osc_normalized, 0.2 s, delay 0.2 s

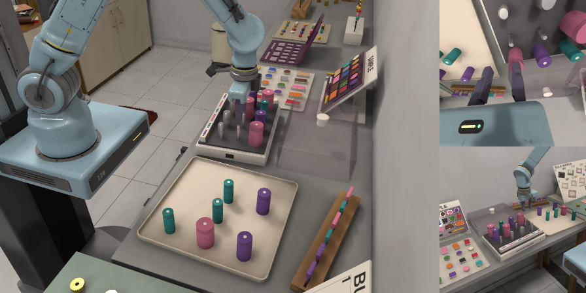R 484 198 157, 1 1 -100, -7 100 1, 35. Camera 692 -574 633, -26 75 -61, 94 33 0

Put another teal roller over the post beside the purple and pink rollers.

[0.044, -0.295, -0.066, -0.007, 0.004, 0.001, 0.04]
